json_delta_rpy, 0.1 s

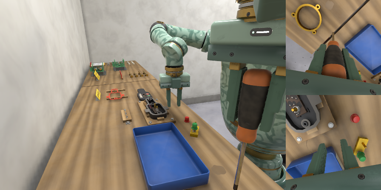R 389 -75 101, -1 1 -100, -98 17 1, 28. L 445 338 263, -1 0 -100, 53 -85 0, 29. Base. Camera 620 504 375, -17 -92 -35, -98 20 -5

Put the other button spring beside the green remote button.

{"right": {"position": {"x": 9.9, "y": -19.7, "z": -0.7}, "rotation": {"roll": 0.2, "pitch": 0.0, "yaw": 2.3}}, "left": {"grip": 0.00}}
